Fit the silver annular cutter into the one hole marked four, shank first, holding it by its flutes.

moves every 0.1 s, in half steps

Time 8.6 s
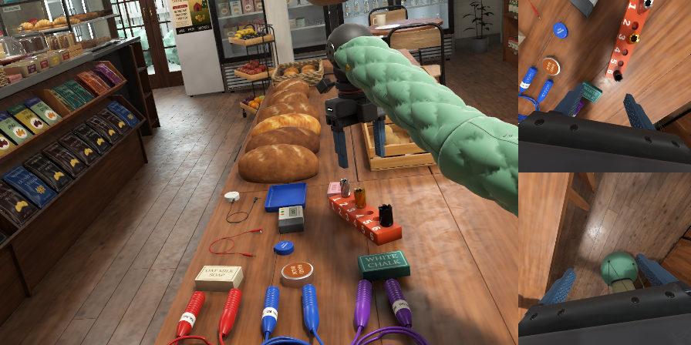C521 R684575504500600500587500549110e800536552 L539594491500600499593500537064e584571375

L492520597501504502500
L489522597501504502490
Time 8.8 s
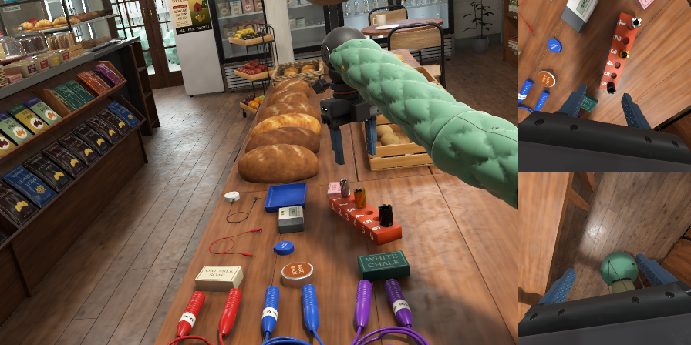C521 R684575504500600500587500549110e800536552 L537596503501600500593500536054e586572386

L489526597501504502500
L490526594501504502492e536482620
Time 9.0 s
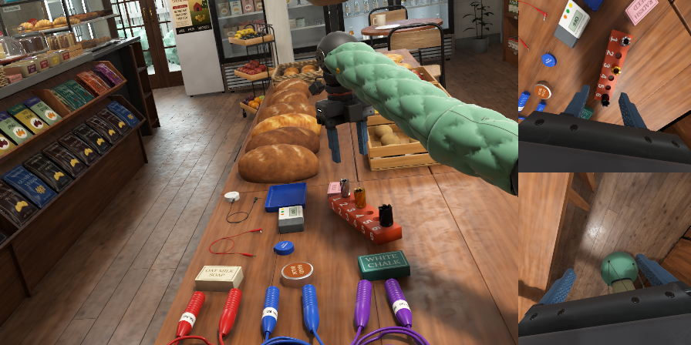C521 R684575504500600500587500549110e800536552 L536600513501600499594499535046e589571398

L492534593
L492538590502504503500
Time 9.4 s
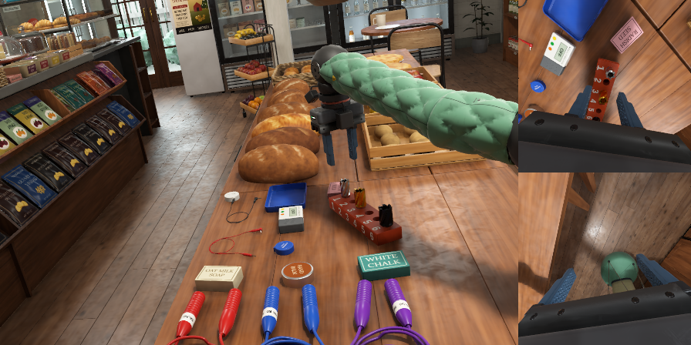C521 R684575504500600500587500549110e799536552 L534607530500600500595500532046e597568420

L497542534
L500536516501502502500
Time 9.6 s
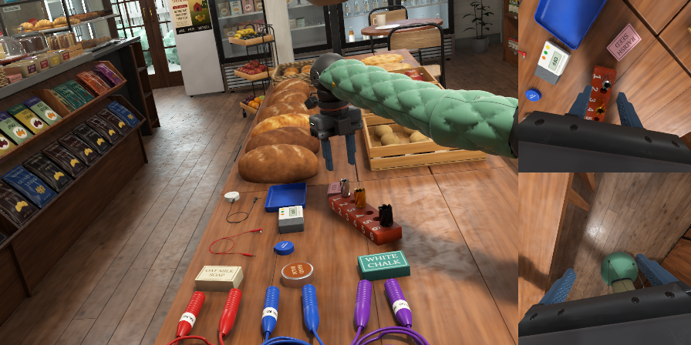C521 R684575504500600500587500549110e799536552 L533613535500600499595500531046e601567426

L501522502
hold
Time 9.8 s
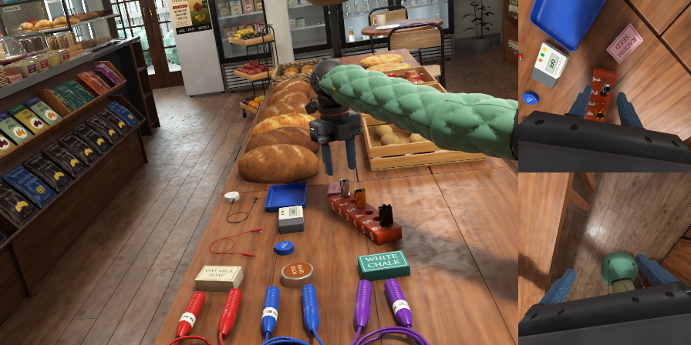C521 R684575504500600500587500549110e799536552 L533616535500600500595500531046e601568427

hold
hold
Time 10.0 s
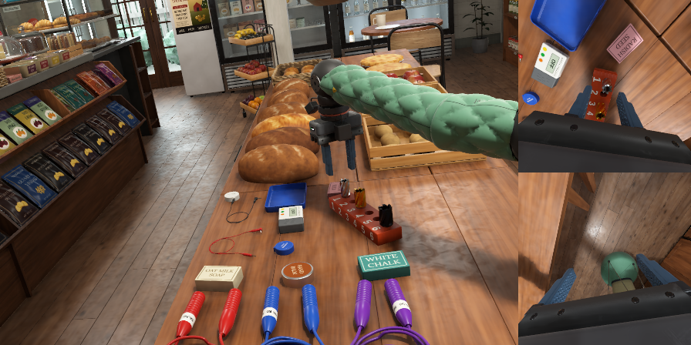C521 R684575504500600500587500549110e799536552 L533616535500600500595500531046e601569427

L509516499
L514534501
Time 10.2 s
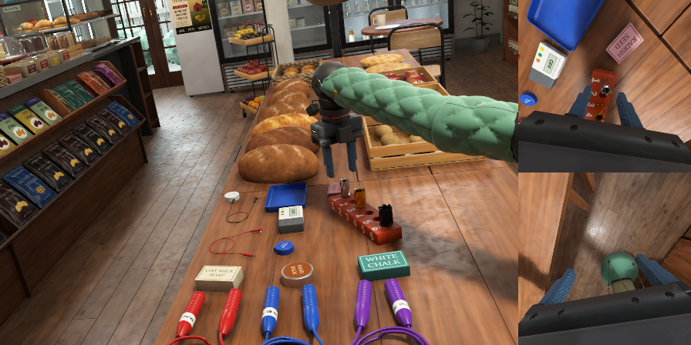C521 R684575504500600500587500549110e799536552 L534619536500600500595500531046e601569427

L513538499
L506530499
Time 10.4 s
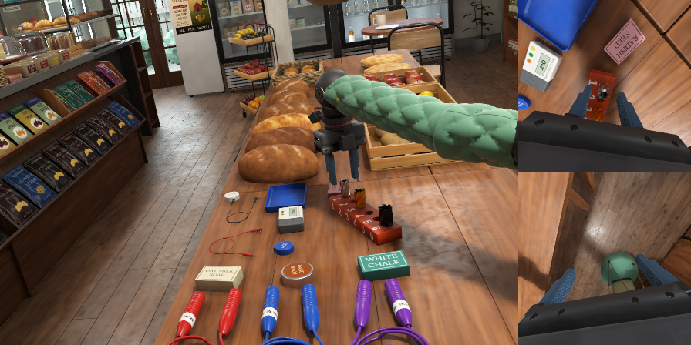C521 R684575504500600500587500549110e799536552 L535623536500600500595500531046e602572427

L505520497500498500500
L505506497
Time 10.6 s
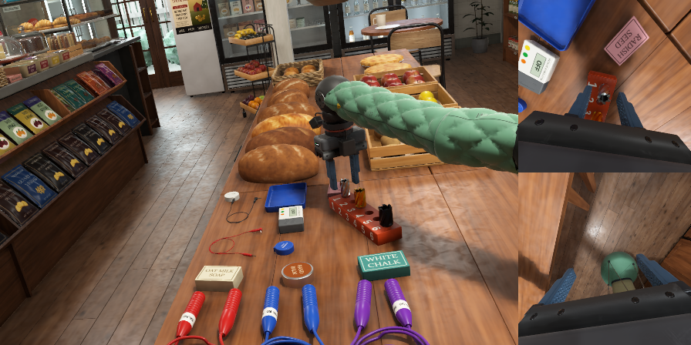C521 R684575504500600500587500549110e799536552 L535625536500600500595500531046e602573427

hold
L503496498501500502460
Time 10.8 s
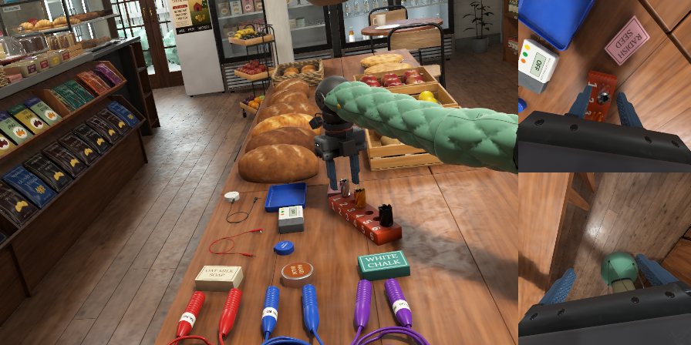C521 R684575504500600500587500549110e799536552 L535625536500600500595500531046e602574427

L503496498501500502460
L503498498500500500460
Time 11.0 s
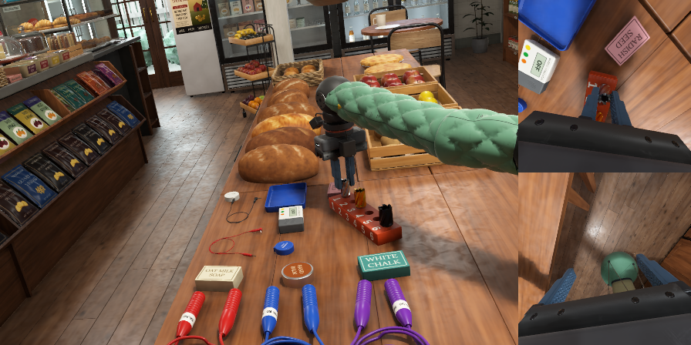C521 R684575504500600500587500549110e799536552 L535625536499600500595501531021e602574426

L503496498500500500479
hold
hold
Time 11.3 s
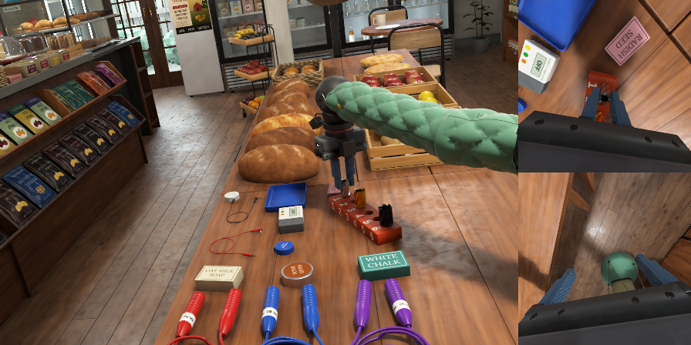C521 R684575504500600500587500549110e799536552 L535625536499600500595501531021e602574427

hold
hold
L505482497
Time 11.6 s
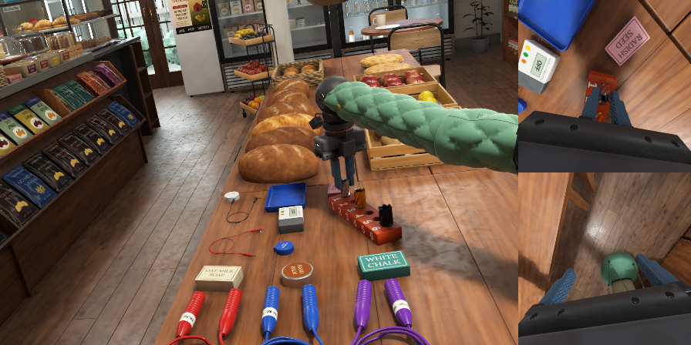C521 R684575504500600500587500549110e799536552 L535625536500600500595501531021e602574427

L505464497
L503444498502500499500
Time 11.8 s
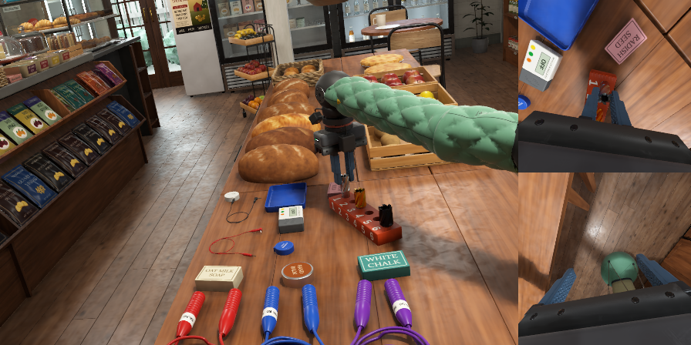C521 R684575504500600500587500549110e799536552 L535621536499600500595501531021e602573426

L505432497
L507424491
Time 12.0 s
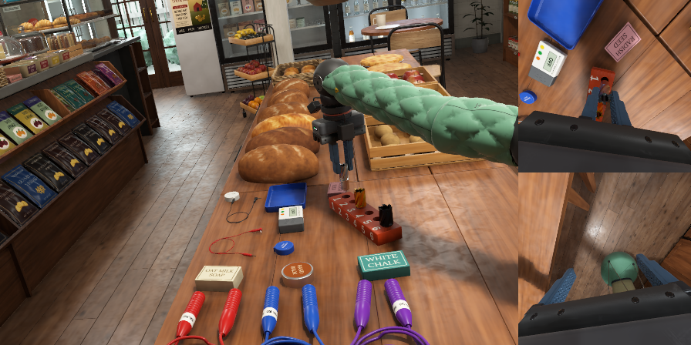C521 R684575504500600500587500549110e799536552 L535614535500600500595500531021e601570426

L509424481e496466509
L516444456
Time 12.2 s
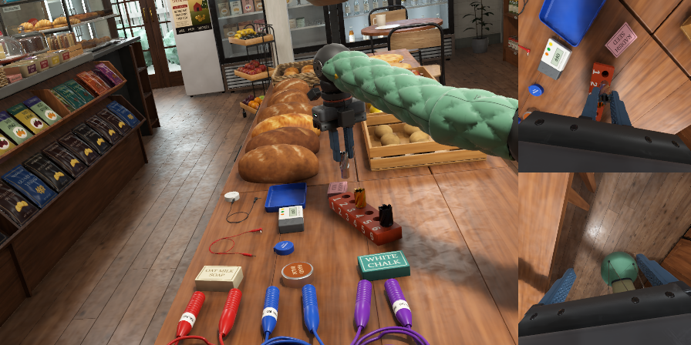C521 R684575504500600500587500549110e799536552 L536606533499600500595500531021e599567423

L525474432
L529494418
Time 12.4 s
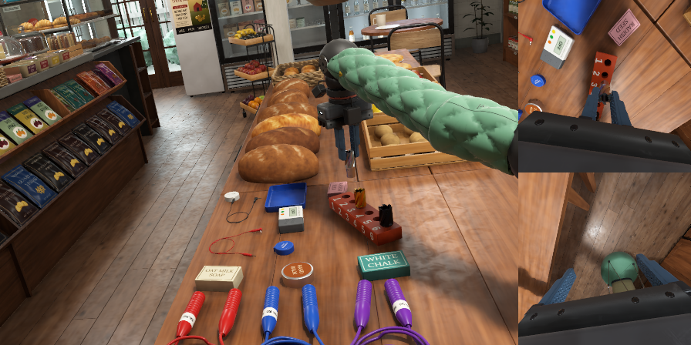C521 R684575504500600500587500549110e799536552 L538605527499600501595501531021e594570413

L530500417
L528514428
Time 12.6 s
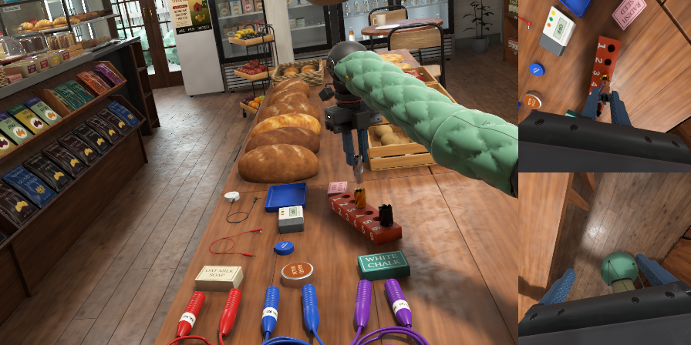C521 R684575504500600500587500549110e799536552 L541605516499600501595501531021e591574402

L522530443
L514544469e500522479
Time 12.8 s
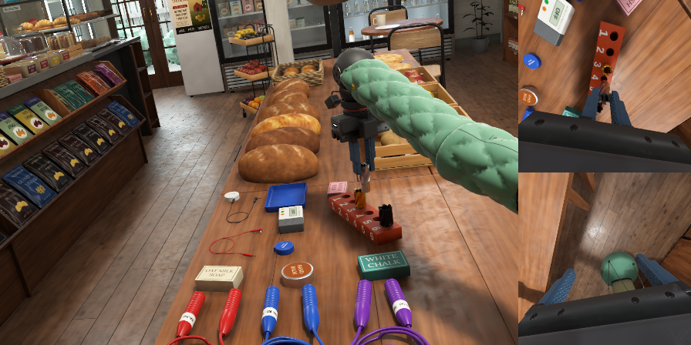C521 R684575504500600500587500549110e800536552 L543609511500600501595500531021e589577395

R503498501 L507548489499500498500
L503540498
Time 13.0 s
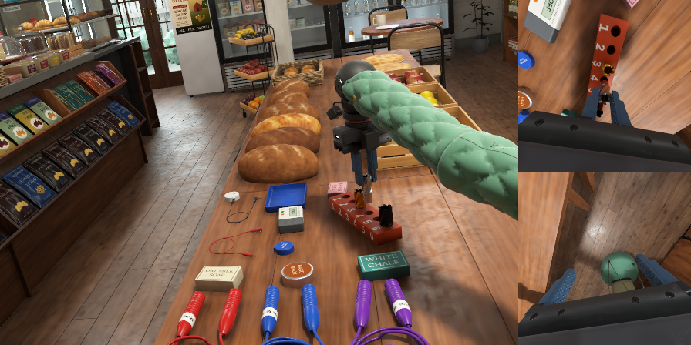C521 R684575504500600500587500549110e800536552 L544615510500600500595500531021e589579393

L503526498
L503508498
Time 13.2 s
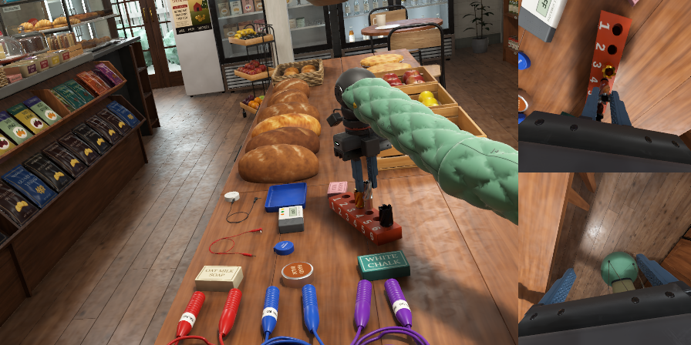C521 R684575504500600500587500549110e799536552 L543618510500600500595500531021e589580392

hold
R503496498
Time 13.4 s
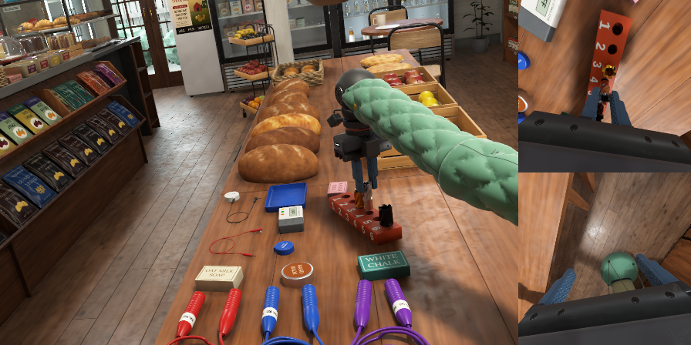C521 R684575504500600500587500549110e799536552 L543618510500600500595500531021e590580392

hold
hold
